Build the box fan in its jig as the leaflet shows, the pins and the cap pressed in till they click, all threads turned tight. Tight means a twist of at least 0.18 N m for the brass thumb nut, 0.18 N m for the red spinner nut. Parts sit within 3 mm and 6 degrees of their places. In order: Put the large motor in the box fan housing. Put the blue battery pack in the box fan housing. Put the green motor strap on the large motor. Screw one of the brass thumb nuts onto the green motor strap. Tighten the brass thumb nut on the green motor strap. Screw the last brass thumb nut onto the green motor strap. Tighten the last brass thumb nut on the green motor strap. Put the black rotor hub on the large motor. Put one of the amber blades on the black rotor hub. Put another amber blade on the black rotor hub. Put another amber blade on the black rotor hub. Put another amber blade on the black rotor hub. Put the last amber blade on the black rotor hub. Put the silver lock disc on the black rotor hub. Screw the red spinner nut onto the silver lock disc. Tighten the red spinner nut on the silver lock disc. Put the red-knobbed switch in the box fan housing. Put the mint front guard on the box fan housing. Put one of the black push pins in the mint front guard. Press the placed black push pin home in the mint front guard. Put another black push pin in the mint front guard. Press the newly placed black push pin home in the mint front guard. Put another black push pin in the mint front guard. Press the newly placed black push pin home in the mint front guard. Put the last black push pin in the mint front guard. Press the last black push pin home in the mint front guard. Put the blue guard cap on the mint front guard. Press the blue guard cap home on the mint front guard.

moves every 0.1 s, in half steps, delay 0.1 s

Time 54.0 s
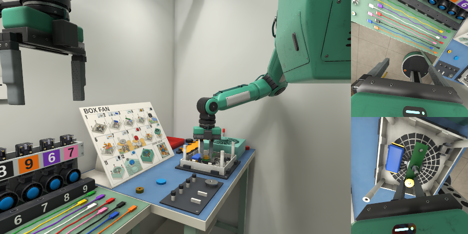C508 R528574469500600500599500486024e611494504 L444508339501600501530499595110e467472251

R500500497500620500500
R500498497499610499500
R501498499499572499500e513540469
R501500499500528500500
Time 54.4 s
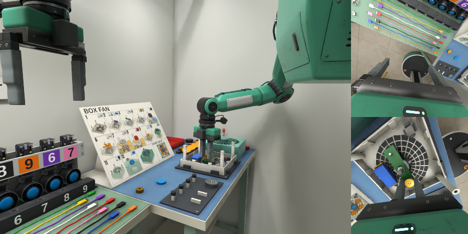C508 R528574469500600500559500420024e615502498 L444508339500600501530499595110e467472251

hold
hold
R501498499500500500510
hold
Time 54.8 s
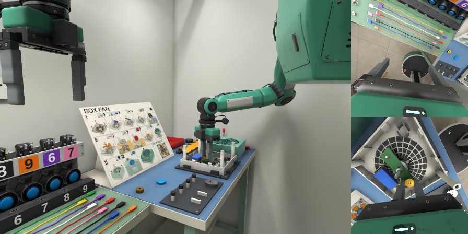C508 R528574469500600500555500416026e616504496 L444508339500600501530499595110e467472251

hold
hold
R501498499500492500500
R501500499500452500500
R501500499501410501500
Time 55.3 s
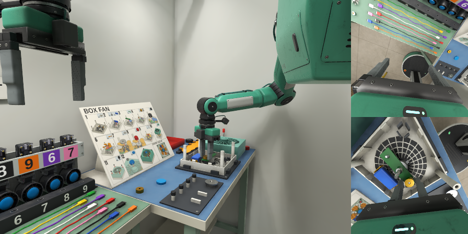C508 R528574469500600500556500417034e616504496 L444508339500600501530499595110e467472251

R501498499501386501500
R501498499500382500500
R501498499500382500500
R501498499500380500500
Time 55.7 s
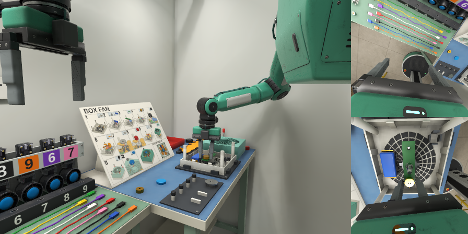C508 R528574469500600500597500475034e612497502 L444508339500600501530499595110e467472251

R501496499499382501500
R503498500499382501500
R503498500500382500500
R503498497501380501500
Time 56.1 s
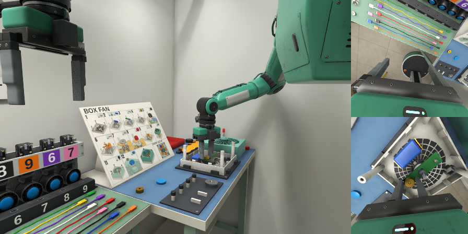C508 R528574469500600500583500556034e609491506 L444508339500600501530499595110e467472251

R501498499501380501500
R501498499500382500500
R501498499500382500500
R501498499500380500500
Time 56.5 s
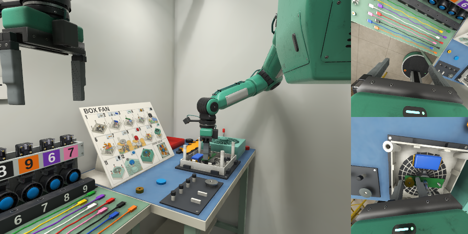C508 R528574469500600500512500599034e606487509 L444508339500600501530499595110e467472251

R501500499500380500500
R501498499500382500500
R501498499500382503500
R501498499500382503500
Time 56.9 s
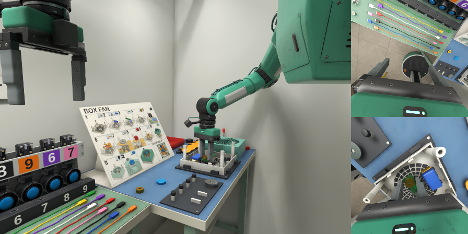C508 R528574469500600500433500575034e603484510 L444508339500600501530499595110e467472251

R501498499500382500500
R501498499500382500500
R501498499501382501500
R501498499501380501500
